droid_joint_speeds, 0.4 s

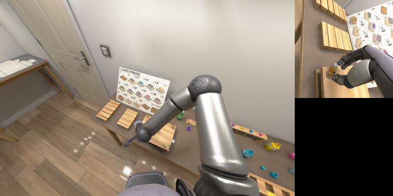R joints 112 13 42 128 35 57 -55, 386 30 889, 0 0 -100, 97 26 0, 20, tips 13 23 104, 20 56 106, 5 55 105, -8 33 56. Torso joints 823. Base. Head -5 49. Camera 129 -8 1494, 66 -6 -75, -9 -100 0

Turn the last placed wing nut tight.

[0.10, 0.19, -0.25, -0.52, -1.13, -2.01, -0.93, 0.76, 0.000, 0.000, 0.000, 0.000, 0.000, 0.000, 0.000, 0.000, 0.000, 0.000, 0.000, 0.000, 0.000, 0.000, 0.000, 0.000, 0.00, 0.00]
